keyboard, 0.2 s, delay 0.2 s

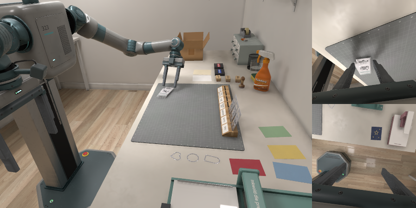R -328 323 402, 0 100 0, -22 0 -98, 128. L 45 529 1179, -25 82 -52, 91 0 -42, 64. Base. Camera 564, -4 49 87, 100 7 0

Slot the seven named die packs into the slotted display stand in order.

L> f2
